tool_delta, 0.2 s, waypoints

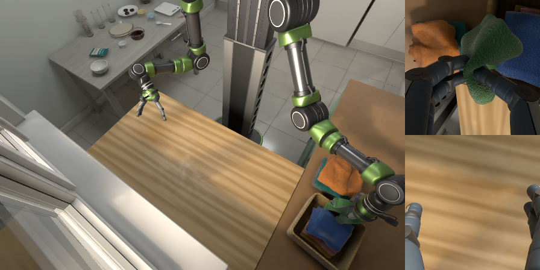R -333 881 680, -14 85 -51, -96 0 26, 126, tips 0 -75 146, 12 74 147, -12 74 147. L 508 841 188, 24 93 26, -63 36 -69, 4, tips 0 9 143, 12 -12 145, -12 -12 146. Base. Camera 1833, -6 85 53, 100 7 0

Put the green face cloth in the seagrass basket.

R500501500500500500500t500500500i500499500m500499500 L500524510500500500496t500484492i500513494m500514494 B500500500
